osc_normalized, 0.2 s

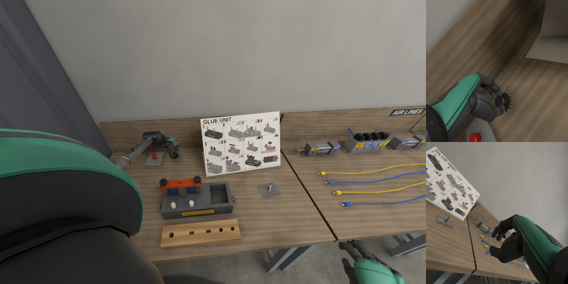R 366 -168 184, 70 11 -71, 65 31 69, 19, tips 15 30 124, 24 64 125, 6 64 125, -10 40 66, -22 39 59. L 478 600 45, 1 0 -100, -96 -28 -1, 19, tips 15 -27 124, 24 -61 125, 7 -61 125, -9 -40 58, -21 -41 53. Base. Head 34 40. Camera 74 49 667, 63 43 -64, 56 -83 0

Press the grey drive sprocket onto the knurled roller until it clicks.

[0.000, 0.000, 0.000, 0.000, 0.000, 0.000, 0.59, 0.000, 0.000, 0.000, 0.000, 0.000, 0.000, 0.000, 0.000, 0.000, 0.000, 0.000, 0.000, 0.000, 0.000, 0.000, -0.101, -0.141, 0.155, -0.001, 0.005, -0.140, 0.92, 0.003, -0.014, -0.004, 0.000, 0.000, 0.000, -0.002, 0.009, -0.002, 0.000, 0.000, 0.000, 0.001, -0.005, -0.008, 0.000, 0.000, 0.000, 0.000, 0.000]
